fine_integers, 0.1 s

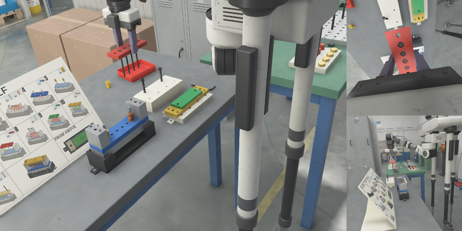R 613 11 281, 0 0 -100, -100 -1 0, 50. Base. Camera -157 702 698, 55 -62 -56, -79 -61 -10
61294,1075,28069,-22274,22114,30,4991,0,0,0

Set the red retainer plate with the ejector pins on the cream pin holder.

63478,-4003,28061,-22275,22132,-36,3989,-14,-2,0
